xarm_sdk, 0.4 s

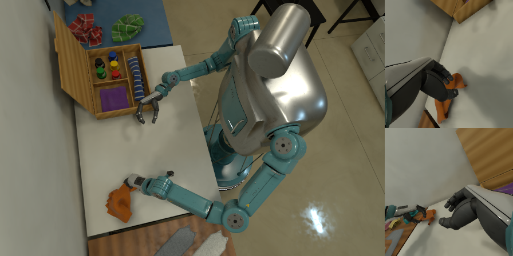R 475 -68 141, 16 95 -26, 99 -17 0, 30, tips 15 25 125, 21 69 125, 4 70 125. L 574 196 69, 12 12 -99, -76 65 -2, 25, tips 15 -27 124, 21 -67 126, 4 -67 125. Base. Camera 531 404 1275, -20 -33 -92, -96 23 12
right.set_servo_cartesian([474.7, -67.6, 140.6, -179.7, -74.8, 80.0])
right.set_gripper_position(262)
right.move_thumb(15.1, 24.7, 124.6)
right.move_index(21.1, 68.9, 125.3)
right.move_middle(4.1, 69.6, 125.4)
left.set_servo_cartesian([574.5, 196.3, 69.3, -178.9, 9.6, -130.1])
left.set_gripper_position(219)
left.move_thumb(15.2, -27.0, 124.0)
left.move_index(20.9, -66.9, 125.6)
left.move_middle(4.3, -66.6, 125.2)
base.move(0.0, 0.0, 0.0)

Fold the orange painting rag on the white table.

right.set_gripper_position(263)
right.move_thumb(15.2, 24.6, 124.6)
right.move_index(21.0, 69.0, 125.3)
right.move_middle(4.1, 69.1, 125.4)
left.set_servo_cartesian([579.0, 192.8, 54.4, -179.9, 12.6, -144.1])
left.set_gripper_position(220)
left.move_thumb(15.3, -27.1, 124.1)
left.move_index(20.9, -66.6, 125.7)
left.move_middle(4.3, -66.3, 125.3)
base.move(0.0, 0.1, 0.0)
